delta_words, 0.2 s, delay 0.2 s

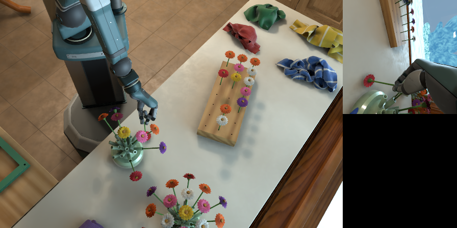R -74 1045 568, -16 83 -54, 98 6 -20, 0, tips 15 39 125, 17 55 126, 7 44 75. Base. Camera 1177, 2 87 50, 100 -3 0

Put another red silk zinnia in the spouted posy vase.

R right 6 up 10 away 7 ccw 1 open 1t501506498i500496498m500500495
